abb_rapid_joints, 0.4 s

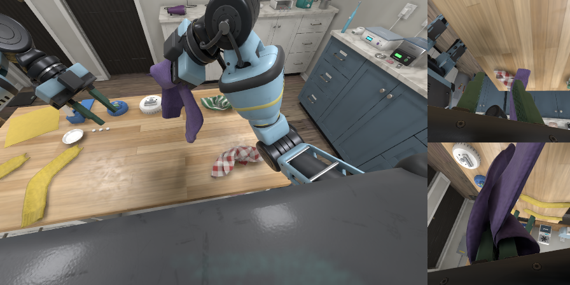R joints 73 -3 -27 109 -135 103 148, 498 46 1170, 39 65 -65, -90 11 -43, 4. L joints 99 47 -69 82 117 -98 -79, 495 233 1080, -27 -50 -82, 87 -49 1, 42. Torso joints 472. Base. Head -10 55. Camera 141 -12 1381, 57 -10 -82, -17 -99 0
T_ROB_R: MoveAbsJ [72.6,-2.5,-27.2,109.0,-134.8,102.7,147.8], vmax, fine, tool0;
T_ROB_R: g_MoveTo 4.2;
T_ROB_L: MoveAbsJ [98.6,47.1,-68.6,82.4,116.9,-98.4,-79.2], vmax, fine, tool0;
T_ROB_L: g_MoveTo 41.5;
Set_torso [471.7];
Set_base [0.0,0.0,0.0];
Set_head [-9.9,54.9];

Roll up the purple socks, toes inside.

T_ROB_R: MoveAbsJ [74.7,-5.8,-25.0,106.4,-136.1,110.0,163.1], vmax, fine, tool0;
T_ROB_R: g_MoveTo 3.8;
T_ROB_L: MoveAbsJ [98.6,47.1,-68.7,82.3,116.9,-98.4,-79.2], vmax, fine, tool0;
Set_base [0.0,-0.1,0.0];
